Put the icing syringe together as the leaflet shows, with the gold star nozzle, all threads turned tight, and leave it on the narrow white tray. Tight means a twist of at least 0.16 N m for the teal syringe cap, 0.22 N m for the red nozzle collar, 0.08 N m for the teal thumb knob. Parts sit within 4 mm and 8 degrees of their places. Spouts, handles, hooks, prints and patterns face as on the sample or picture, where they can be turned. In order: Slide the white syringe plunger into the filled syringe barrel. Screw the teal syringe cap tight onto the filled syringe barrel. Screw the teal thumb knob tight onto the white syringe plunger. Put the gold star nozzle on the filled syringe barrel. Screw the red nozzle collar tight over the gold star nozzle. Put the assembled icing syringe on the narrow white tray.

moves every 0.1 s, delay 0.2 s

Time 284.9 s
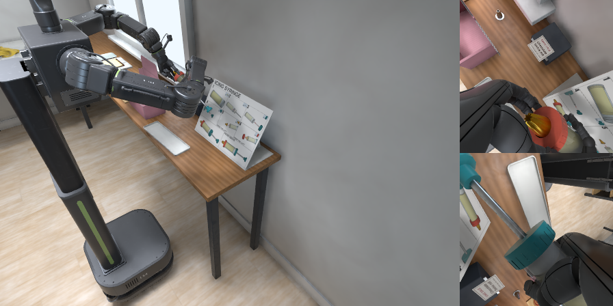C540 R454654554504555583431562462000t513531602i518547603m504536599r489541601l477552590e463614454 L439638556570557457528423443048t512495604i520434605m504435605r491464547l482465543e353583600

Rt499520492i500489496 Lt499503500i500496500m500497500
L498499498498499501500t500506500i500491500m500489500r500500501l500500502
L498499498496497502500t501504500i500491500m500489500r500502505l500502504
Ri499492498m500499499l500499500 L497499499492494504500r500501504l500501503
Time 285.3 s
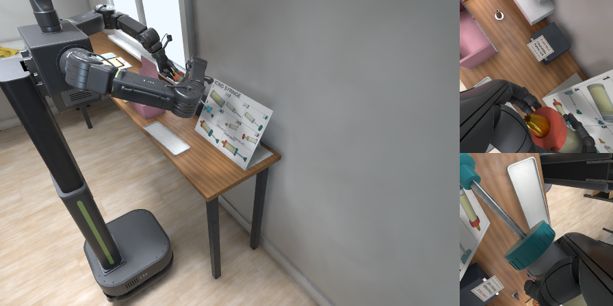C540 R454654554503555583432562461000t513531602i518547603m504535599r489541601l477552590e463614454 L439638556570557457527423443054t511498604i520430605m505432605r491464547l482465543e353583600

L496498500488490507500t501499500r500502506l501502504
L495497501483486510500r500501504l500500502
Rt500520492i500489497m500498499 L494497501479483513500r500501504
L493496502474479516500l500500501
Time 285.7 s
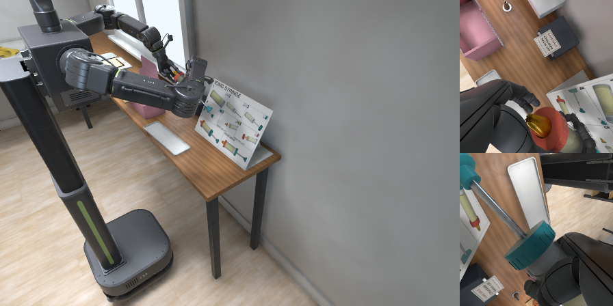C540 R454655554503555583432562461000t513531602i517548604m504535598r489541601l477552591e463614454 L438638556570557457535420452065t512500604i520422605m505422605r491466553l482467547e353584600

L491496502469476519500l501501502
Ri499491497m499503502l501498500 L490495502464472522500
Rm499504503 L489494502459468525500
Rm499502502 L489493502456465527500
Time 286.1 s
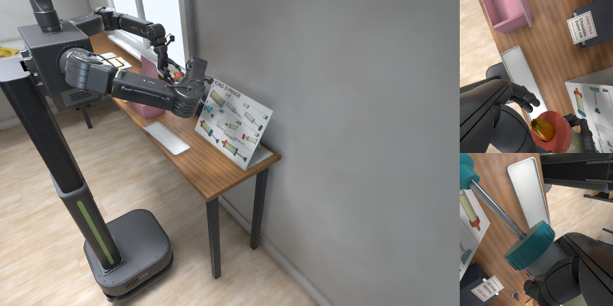C540 R454655554503555583432562461000t513530602i518548604m505535599r489541601l477552591e463614454 L436637557570557457558419487065t512500604i520422605m505422605r491467555l482467549e352586601

Rt501521492l502498500 L489492502454464528500
L489492501454463528500e484519503
L489491502453463528500
Rt500520492m500498499l502499499 L489491502453463529500
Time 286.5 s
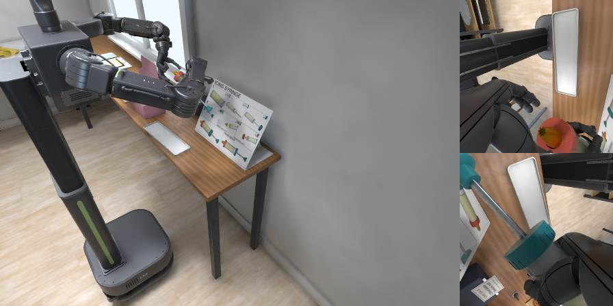C540 R454655554503555583432562461000t514531602i518548604m504538601r489541601l477552591e463614454 L433635558570557457571448547065t512500604i520422605m505422605r491467556l482467550e348592602

L490490503453463529500
L490491502453463529500
Ri500490497l501500500 L491490502453463528500
L490491502452462528500
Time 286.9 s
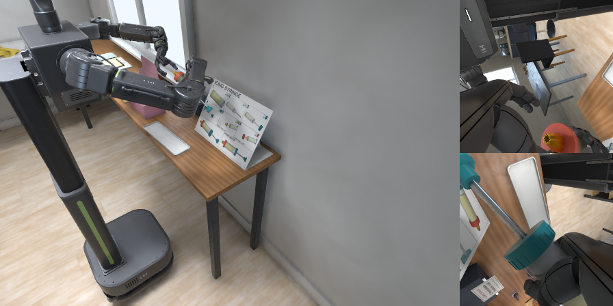C540 R454654554503555583432562461000t514531601i518548604m503537601r489541601l478552590e463614454 L430632559570557456550505586065t512500604i520422605m505422605r491467556l482467550e341598603

L491490503453462528500
Ri499492497m501499499 L493492502453463528500
L495494501455464528500
Ri499491497r501498499 L498497500457466526500
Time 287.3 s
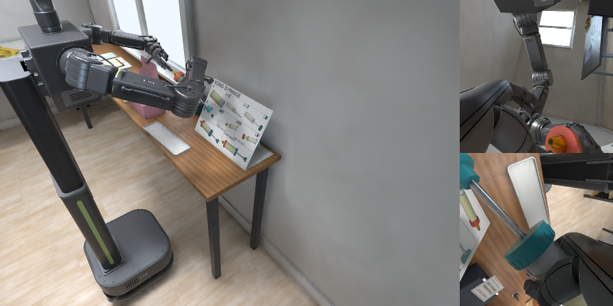C540 R454654554503555583432562461000t514531601i519548604m503537601r489542601l477553590e463614454 L428629560570556457502559580065t512500604i520422605m505422605r491467556l482467550e328604603

L499498500461469524500
L497498501466473521500
Rr500497498 L494498505471477518500
R498499498501501502500 L483495515476481515500
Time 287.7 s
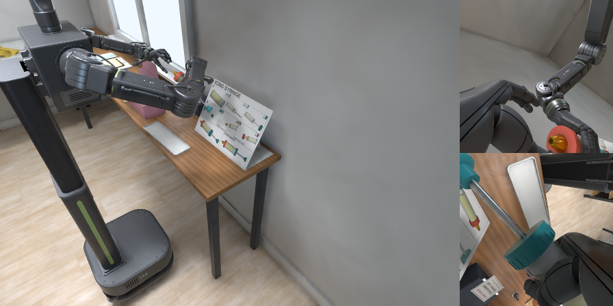C540 R454654554503555583432562461000t514531601i518548603m504537600r490541600l478553590e463614454 L427627561570556456458582538065t512500604i520422605m505422605r491467556l482467550e317609601

R497499497502502504500 L472492528481484512500
R494498496505504508500r501500500 L463489537484486510500
R492498495507506512500 L460489539487489508500
R493498495506505511500 L469491529491492505500
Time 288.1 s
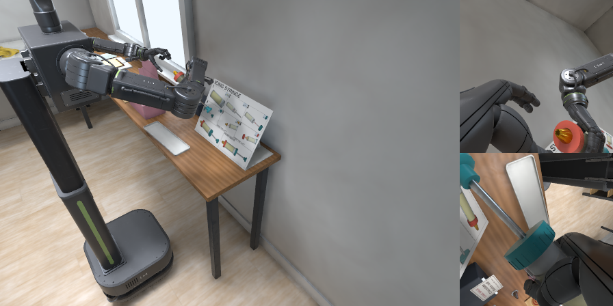C540 R454655554502554584430561463000t514531601i518548603m504537600r490540599l478553590e463615454 L422626567570557456439579504065t512500604i520422605m505422605r491467556l482467550e307610599

L482495516495496503500
R499498498502501503500m500498498
hold
R500499499 L500499499
